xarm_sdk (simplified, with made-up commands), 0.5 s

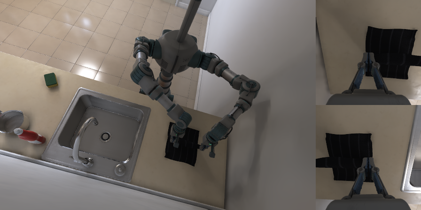R 597 72 125, 25 3 -97, -6 -100 -4, 2. L 613 263 121, 24 1 -97, -8 -100 -3, 1. Base. Camera 841 -153 1076, -43 10 -90, -14 98 17
right.set_servo_cartesian([596.8, 72.5, 124.9, -177.5, -14.6, -4.2])
right.set_gripper_position(15)
left.set_servo_cartesian([612.9, 262.5, 120.9, -178.2, -14.1, -5.2])
left.set_gripper_position(11)
base.move(0.0, 0.0, 0.0)

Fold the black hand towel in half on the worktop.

right.set_servo_cartesian([671.0, 68.5, 41.3, -179.3, -17.7, -3.7])
right.set_gripper_position(0)
left.set_servo_cartesian([685.4, 255.3, 39.1, -180.0, -17.1, -4.9])
left.set_gripper_position(0)
base.move(0.0, 0.1, 0.0)
